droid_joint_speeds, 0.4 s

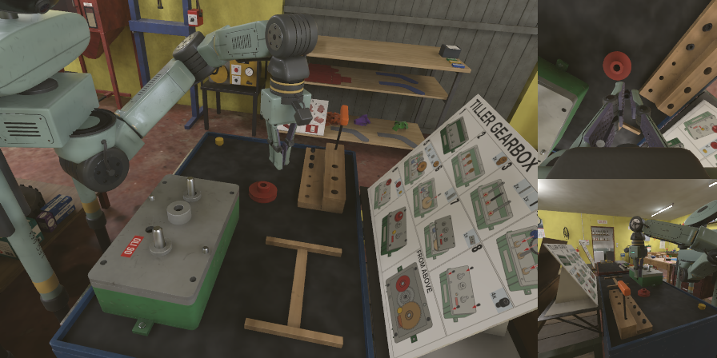R joints -50 119 66 99 57 106 10, 646 -62 117, 1 0 -100, 94 34 1, 9. Torso joints 601. Base. Camera 558 -651 480, 9 81 -58, 100 -7 6

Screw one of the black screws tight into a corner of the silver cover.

[0.05, 0.05, -0.18, 0.15, -0.14, 0.03, -2.24, 1.00, 0.002, 0.000, 0.000, 0.000]
